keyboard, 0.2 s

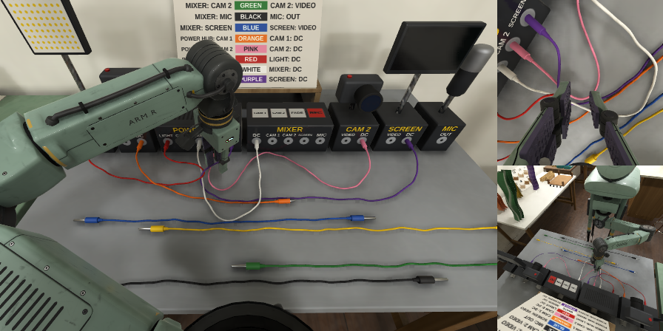R -72 412 411, -7 98 16, 64 17 -75, 24. Base. Head 0 46. Camera 1322, 0 72 70, 100 0 0

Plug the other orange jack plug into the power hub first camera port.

> d40 s12 k2 e7 l1
